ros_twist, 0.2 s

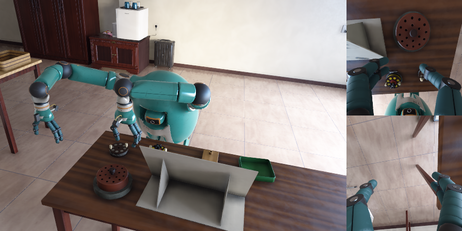R 558 -352 938, 0 -2 -100, -3 100 -2, 117, tips 0 -68 145, 12 66 147, -12 66 147. L 530 61 1023, 0 1 -100, 0 -100 -1, 65, tips 0 42 145, 12 -41 147, -12 -40 147. Base. Camera 1297 549 1633, -82 -31 -47, -38 92 6

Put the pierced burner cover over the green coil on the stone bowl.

right_twist: {linear: {x: 0.000, y: 0.000, z: 0.000}, angular: {x: 0.00, y: 0.00, z: 0.00}}
right_gripper: {position: 0.117}
right_thumb: {thumb_x: 0.000, thumb_y: 0.000, thumb_z: 0.000}
right_index: {index_x: 0.000, index_y: 0.000, index_z: 0.000}
right_middle: {middle_x: 0.000, middle_y: 0.000, middle_z: 0.000}
left_twist: {linear: {x: -0.009, y: 0.001, z: 0.001}, angular: {x: 0.00, y: 0.00, z: 0.00}}
left_gripper: {position: 0.065}
left_thumb: {thumb_x: 0.000, thumb_y: 0.000, thumb_z: 0.000}
left_index: {index_x: 0.000, index_y: 0.000, index_z: 0.000}
left_middle: {middle_x: 0.000, middle_y: 0.000, middle_z: 0.000}
cmd_vel: {linear: {x: 0.000, y: 0.000}, angular: {z: 0.00}}
